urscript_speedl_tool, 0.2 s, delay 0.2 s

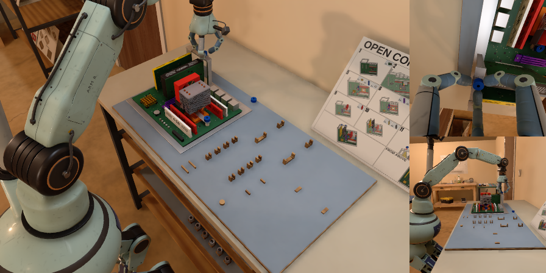R -21 597 983, 0 100 1, -94 0 -33, 25, tips 0 -21 133, 17 10 132, -18 10 133. Base. Camera 726, -3 71 70, 100 4 0

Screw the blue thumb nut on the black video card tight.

speedl(in_tool([0.000, 0.000, 0.000, 0.00, 0.00, -0.12]), a=5)
rq_move(211)
set_thumb([0.000, 0.000, 0.000])
set_index([0.000, 0.000, 0.000])
set_middle([0.000, 0.000, 0.000])
set_base([0.000, 0.000, 0.00])
